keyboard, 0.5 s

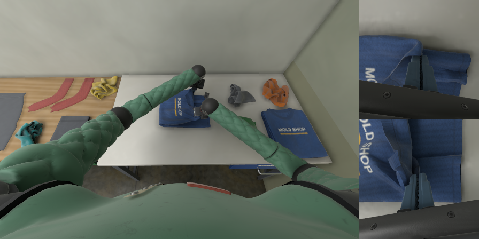R 125 769 513, -12 91 41, 99 6 16, 2. L 100 771 720, -2 97 26, 98 7 -17, 2. Base. Head 0 58. Camera 1674, 0 85 52, 100 0 0

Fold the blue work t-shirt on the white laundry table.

R> d37 f21 s11 k3 e2 j17 x2 L> d37 f19 s11 i1 q2 j17 x2 B 0 0 0.1
